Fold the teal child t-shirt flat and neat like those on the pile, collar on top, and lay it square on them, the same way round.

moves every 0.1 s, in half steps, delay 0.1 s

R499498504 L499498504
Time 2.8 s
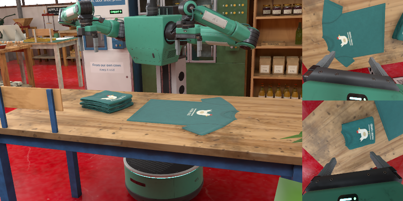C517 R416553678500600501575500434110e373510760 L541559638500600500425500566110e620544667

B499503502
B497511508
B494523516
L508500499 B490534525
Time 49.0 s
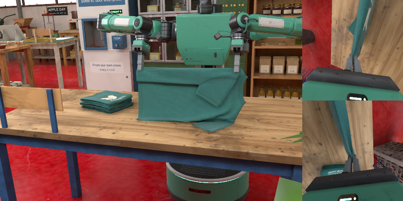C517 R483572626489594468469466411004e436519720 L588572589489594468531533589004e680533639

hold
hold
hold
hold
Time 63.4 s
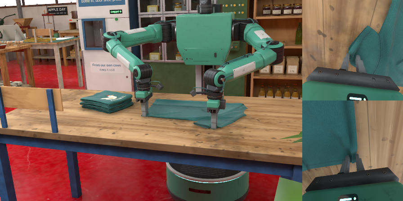C517 R487629630500600500467500406019e443545707 L563629579500600499533501594020e639558631

R501504506 L503504509
R501504506500500500496 L503506509502500500495
R503504509 L503506509
R503504509500500500494 L503504509500500500494
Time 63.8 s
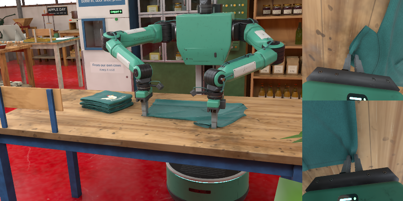C517 R487629630500600500467500406012e443545708 L564629580500600500533500594012e640558631

R503504509500500500494 L504504511500500500494
R501504508 L505506509
hold
hold
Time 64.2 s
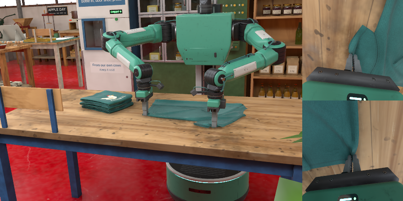C517 R487629631500600500467500406005e442545708 L564629581499600499533501594003e641559631

R501506504
hold
hold
L502504502
R499504504
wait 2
R501500504 L503494505500500498500
R501496504500498502500 L503484507
R502492502498498502500 L503474507
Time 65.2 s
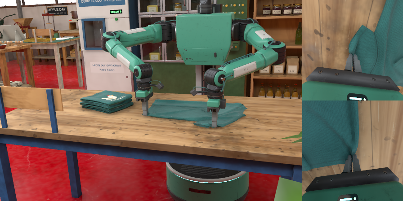C517 R487629632500600500467500406005e442545708 L564628581500600500533500594003e641558631

R502486502496500501500 L505466509498500500500
R501484504496500501500 L504464511496500501500
R499484504496500501500 L504466513
R500484502496500501500 L504466513496500501500
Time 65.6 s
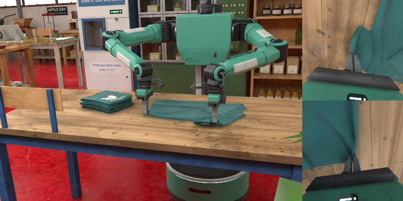C517 R487627632499600498468498405005e441543710 L565622583500600498533502594003e645555631

R502484500493500503500 L506466515496500501500
R502484502493500503500 L507464519496502501500
R501482504493500503500 L511466524496500501500
R503482507491500503500 L512464528493500503500e524480500
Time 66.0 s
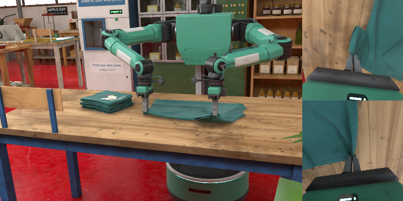C517 R487624632497600494468493406005e440541711 L566615586499600495533505594003e650552631

R505484509490500502500 L511466532491500503500
R504484511490500502500 L513468534491500503500
R504484513489500504500 L513472536491500503500
R504486513487500504500 L515474539491500503500
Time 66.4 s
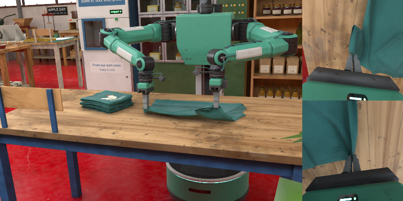C517 R488620633495599487468486406005e438540714 L568609592497599489533511594003e657548632

R504488513487500504500 L514478541491500503500
R504490515487500504500 L516480543491500503500
R506492515485500506500 L516482545491500503500
R506492515485500506500 L517484547491500503500
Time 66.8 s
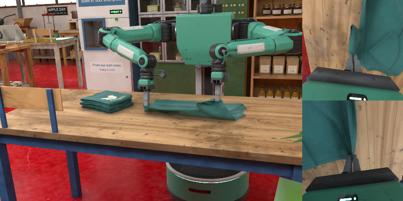C517 R489618636492597478468476408005e435539718 L571604600495598483533518593003e664547633

R506492517485500504500 L517486549489500504500
R506494517485500504500 L519492547489500504500e529492508
R507496519485500506500e492498513 L517498547491500503500e527494508
R506498517487500506500 L518502545491500503500
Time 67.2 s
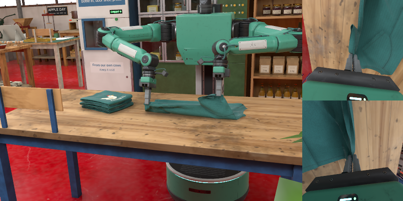C517 R490618639489594467469465411005e433539721 L574603610492597476532526591003e671546635

R506498515487500504500 L515506547491500503500
R508504517487500504500 L517514547491500503500
R506504517485500504500 L515514547491500503500
R506504517487500504500 L516516545491500505500
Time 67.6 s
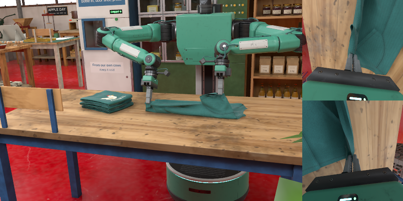C517 R491618642485590458471456415005e432540724 L577604619490595470531532589003e676548637

R506504517487500504500 L514518543491500503500
R506504515487500504500 L515518539491500503500
R506506515487500504500 L515518537491500503500
R504506515489500504500 L513520534491500503500
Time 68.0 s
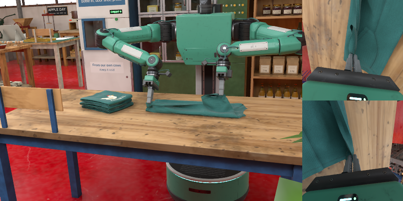C517 R492619645483585450472447420005e431543726 L580608628488592464531538587003e679551639

R504504513489500504500 L511520532493500503500
R504506513489500504500 L510522530493500503500
R504506513490500502500 L510524528493500503500
R504506511491500503500 L510524526494500501500
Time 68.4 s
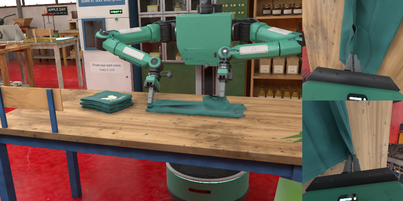C517 R493620648480580444474441424005e430546727 L582613634486590459530544585003e681555640

R504506511491500503500 L509522524494500501500
R505506509491500503500 L507522521494500501500
R503506509493500503500 L507522519494500501500
R503506509493500503500e502504498 L506520517496500501500e502508500
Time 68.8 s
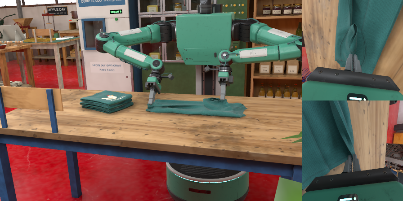C517 R493622649479577439475436428005e430548728 L584618638485588455529547583003e681558641

R503506509494500501500 L506518515496500501500
L503510509498500502500
hold
hold
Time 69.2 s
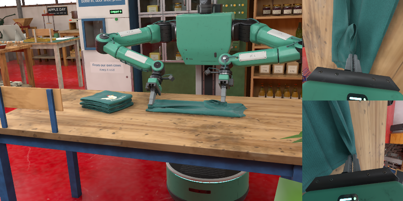C517 R494623650478575437475433430005e430549728 L585621641484587453529549582003e681560641

hold
hold
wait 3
R502496502500500502527 L502496502500500500529
R502494502 L502494502
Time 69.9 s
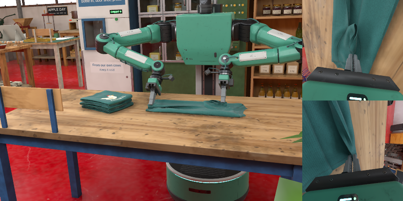C517 R494623650478575437476433430017e430549728 L585621640484587453529549582014e681559641

R500494502
R500494500 L500494502
R500494500 L500494502
R502494502 L500494502
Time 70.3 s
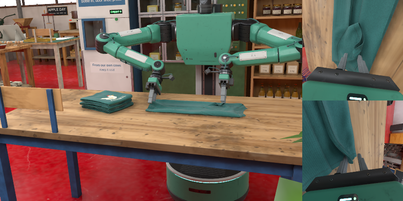C517 R494622650478574437476433430032e430548728 L585620640484587453529549582032e681559641

R502494510502500498500 L503494507502500500500
R506490517 L506492513506500499500
R507486521504500499500 L507488519509500497500
R509484524506500499500 L507486521511500496500
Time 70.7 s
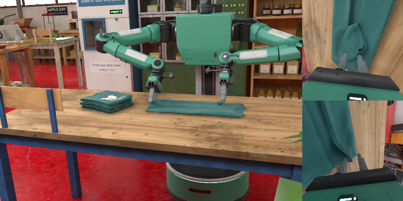C517 R495620653478576439475435428032e430548729 L586619642485589457529546584032e682558641

R509482524510500498500 L507484521513500496500
R509478524511500496500 L507482519515500494500
R509474524513500494500 L507480521517500494500
R507474523517500494500 L507478521517500494500
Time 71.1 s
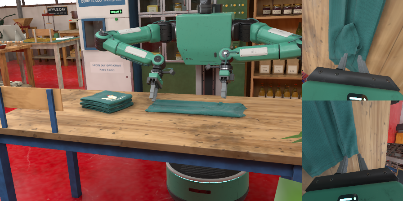C517 R496616658481581445474441423032e429544731 L587615647488593466531536588032e682555641

R507472519517500494500 L508476517517500494500
R508472517517500494500 L506474513517500492500
R506472515517500494500e500468498 L504474511517500492500e497490495
R504470513517500494500 L503474509515500494500e497480495
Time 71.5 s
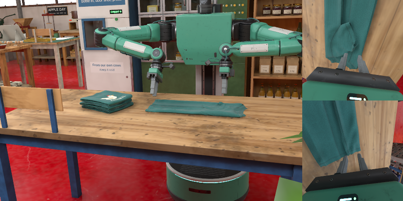C517 R497611661484588455471453417032e428539731 L588610649493597478532523592032e682552640

R504472511517500494500 L501474504515500496500
R503474509515500496500 L502474502513500496500
R503478507513500496500 L501478504511502496500
R501480504511500496500 L499480504509502497500
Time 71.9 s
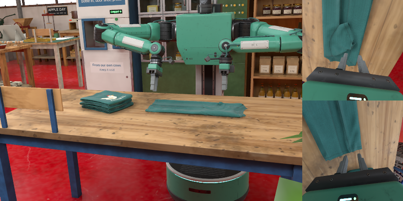C517 R498606663487593465470463412032e429534731 L588605650496599487533513593032e681548640

R501486504 L500488502506500499500
R502494502502500500500
hold
hold
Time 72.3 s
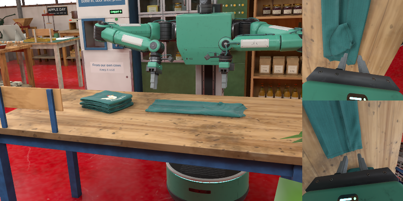C517 R498604663488594468470466411032e429533731 L588604650496599490533511594032e681548640

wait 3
L502500502
R500498502
L500500502
hold
hold
R510496489501508496513 L504498501500490500512
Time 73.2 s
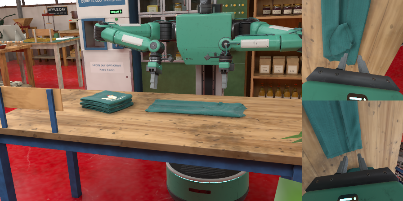C517 R498604663488594468470466411032e429533731 L588604650496599490533511594032e681548639

R520494477501514492500 L508498501500480500500
R527494468503518490500 L510500501502474502500
R530494464503520490500 L512500502502472502500
R534492461503522492500 L512498500502470502500
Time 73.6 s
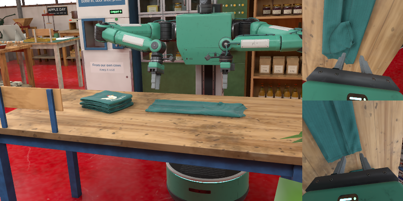C517 R502603657490595470459469414045e432533724 L589604650497599490519510598044e683548640

R536492459503524492500 L512498500502466502500
R539494457503526490500 L512500500501464504500
R541496456505526491500 L512500500499464504500
R543494454505528491500e543502442 L512500500499464504500
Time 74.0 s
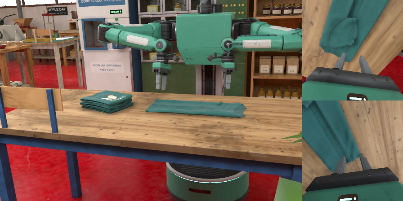C517 R509602648491596475443475422045e439534712 L592605649497599490495509599044e685549642

R547494452503530490500e545498444 L514500500501464504500
R551496455503530490500 L514502500501464504500e515498508
R555496458505530491500 L514502500501462504500
R557496458505532491500 L512500500501462504500
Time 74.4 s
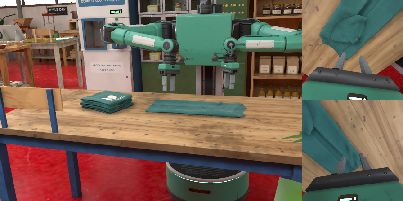C517 R519602638493598481426482435045e449533700 L595605649497599490469508595044e688549643

R558498462505534491500 L512502500502464502500
R562498465505534491500 L512502500500466502500
R565498469505534491500 L512502500499466504500
R569500474505534493500 L512502500501468504500
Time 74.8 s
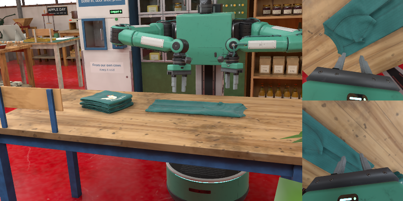C517 R532602630495599487412490454045e461536690 L597606649497599490445507583044e691551645

R571500474505536493500 L510502498502470502500
R571504474505536493500 L510504498502470502500
R571506474505538495500 L508506499500472502500
R573508474505536495500 L508508499500474502500
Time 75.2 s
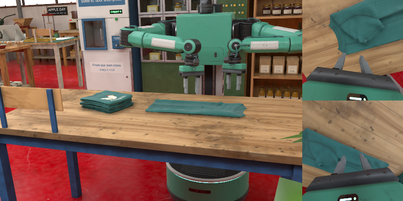C517 R547603624497600492402496479045e474538681 L600607648497599490428504569044e694552647

R573508474505536495500 L508508499500476502500
R568512476505534495500 L509512497502476502500
R568512478505530497500 L508514499502478502500
R566514479505526497500 L506518499500480502500
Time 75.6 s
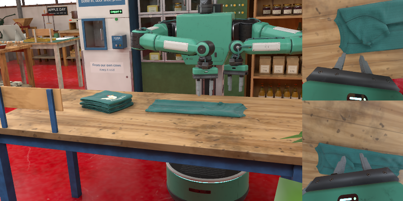C517 R562605618499600497400499504045e490542675 L602609647497600491417503555044e696553649

R564514479504524499500 L506518499500482502500
R557516482502522498500 L506520499500484502500
R555518486502518498500 L504518499500484502500e507504505
R552524490502516498500 L504518499500486502500e505504505
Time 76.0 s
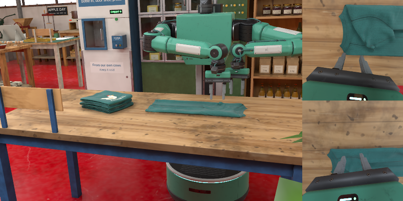C517 R575609614500600501402500521045e504545672 L604614646497599490410502544044e697555650

R550530491502512498500 L504518499500488502500e505504505
R547534495502510498500 L504518499500490502500
R543534498500510498500 L502516498500490500500
R538530500500508500500 L502514500500492500500
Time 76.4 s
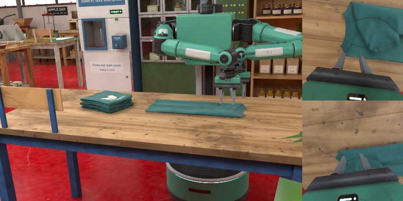C517 R585615612501600503404500529045e515550671 L605618645497599490407501536044e698556651

R531526498500506500500 L500512500500494500500
R518516501 L500506500
R506504501
L497498504500500500500
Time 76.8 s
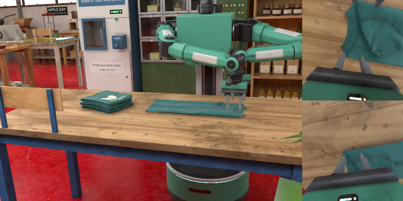C517 R591620611501600503406500533045e521552671 L605620645497599490406501533044e698557651

hold
hold
hold
R497498504
L498496502
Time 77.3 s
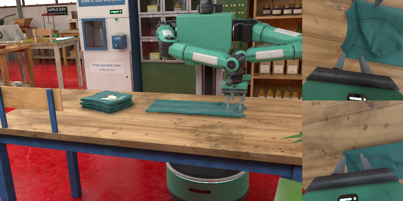C517 R591620611501600503406500533045e521552671 L605620645497599490406500533044e698557651

hold
hold
hold
R499504504 L500504502
R499514506 L497514504
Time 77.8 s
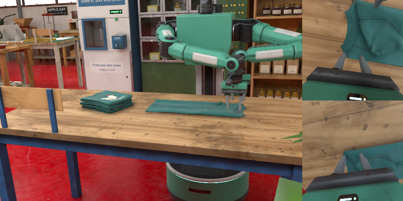C517 R591620611501600503406500533045e520552671 L605620645497599490406500533044e698557651

R501524508 L497524504
R503530509 L497530504500500502500
R503532507 L498532502
R503528507 L500528502
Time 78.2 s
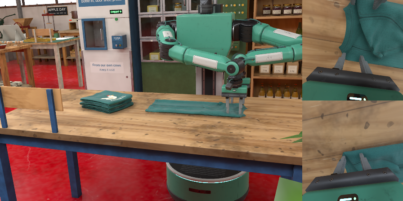C517 R591627612501600503406500533045e521555671 L605626645496599490406500533044e698560652

R501522506 L499522504
R499512504 L498512502
L500508502
R500506502 L500506502
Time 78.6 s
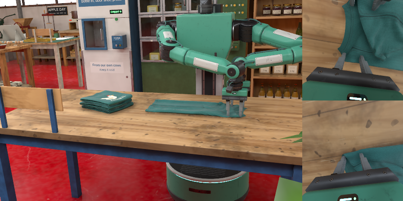C517 R592629613500600503405500533045e522556671 L605629645496599490406500533044e698561652

R500504502502502498497
R499504504500502498509 L500504502
R499504504500500498500
L500502502
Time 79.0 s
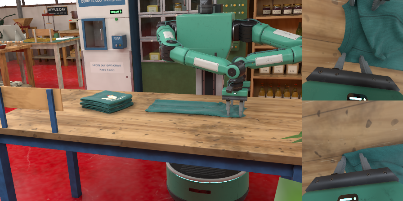C517 R592629613500600503406499533044e522556671 L605629645496599490406499533044e698561652

R500502502
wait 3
R497502504 L497502504
R495504503500500498493 L497502504500500500493
R495504503 L495502503
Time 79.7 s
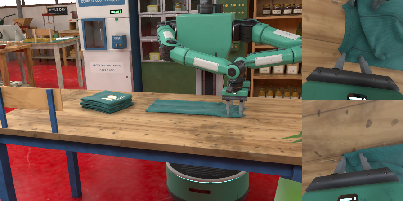C517 R592629613501600504406499533037e522556671 L604629645496599490406499533038e698561652

R495502505500500498495 L495504503500500498495
R493502505 L495504503
R493504503500500498496 L495502505500500500495
R493504503 L493502505
